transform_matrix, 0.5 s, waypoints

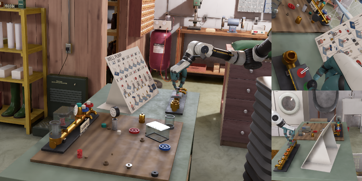R 447 -394 1000, -1 1 -100, 92 40 0, 9, tips 15 30 124, 15 63 126, 6 45 63, -10 43 56, -22 42 51. Base. Camera 731 1382 1482, -3 -96 -28, -100 2 4
matrix: -0.398 0.917 -0.005 0.447 0.917 0.398 0.008 -0.394 0.010 -0.002 -1.000 1.000; gripper: 0.009; thumb: 0.015 0.030 0.124; index: 0.015 0.063 0.126; middle: 0.006 0.045 0.063; ring: -0.010 0.043 0.056; little: -0.022 0.042 0.051
base: 0.000 0.000 0.000

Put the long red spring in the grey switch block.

matrix: -0.278 0.961 -0.002 0.467 0.961 0.278 0.002 -0.454 0.002 -0.001 -1.000 1.033; gripper: 0.017; thumb: 0.015 0.025 0.124; index: 0.015 0.068 0.126; middle: 0.006 0.044 0.071; ring: -0.010 0.041 0.062; little: -0.021 0.040 0.056
